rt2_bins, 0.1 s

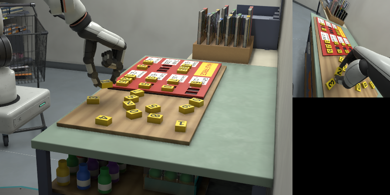R 505 -61 944, 2 2 -100, 69 72 3, 19, tips 21 38 176, 21 93 178, 10 63 91, -15 60 82, -31 59 74. Base. Camera 949 -1244 1319, -24 91 -33, 96 26 2

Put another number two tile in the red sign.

0 129 143 128 128 127 118 248 128 128 128 128 128 128 128 128 128 128 128 128 128 128 128 128 128 128
